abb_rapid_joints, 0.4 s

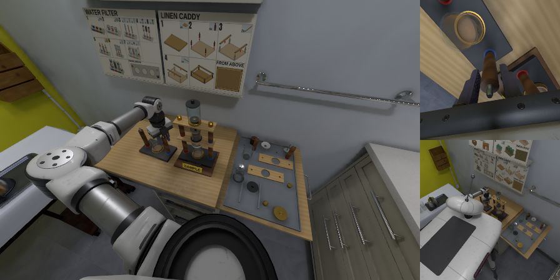R joints -72 98 101 86 82 80 -62, 740 284 121, 1 1 -100, 76 -65 0, 34. Torso joints 682. Base. Head 4 47. Camera 249 6 673, 68 5 -73, 7 -100 0
MoveAbsJ [-71.8,97.6,100.8,86.4,82.1,79.5,-62.4], vmax, fine, tool0;
g_MoveTo 34.0;
Set_torso [681.8];
Set_base [0.0,0.0,0.0];
Set_head [4.0,47.0];

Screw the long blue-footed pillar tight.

MoveAbsJ [-71.4,98.7,102.2,86.1,80.8,78.6,-108.8], vmax, fine, tool0;
Set_base [-0.1,0.0,0.0];
Set_head [4.0,46.9];
